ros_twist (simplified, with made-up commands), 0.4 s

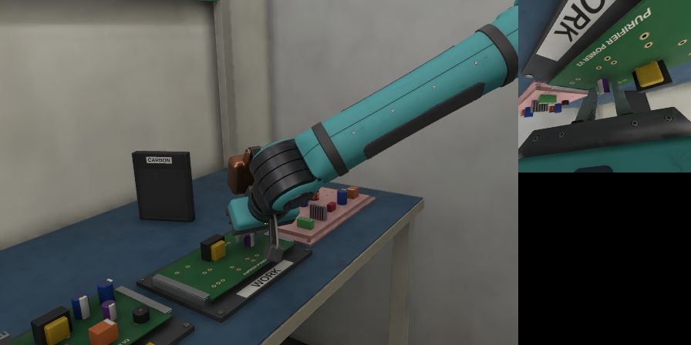R 735 89 47, 50 -51 -69, 71 70 0, 28. Camera 420 795 391, 36 -89 -28, -93 -37 -4

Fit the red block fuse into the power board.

twist: {linear: {x: 0.000, y: -0.001, z: 0.019}, angular: {x: 0.00, y: 0.00, z: 0.00}}
gripper: {position: 0.028}
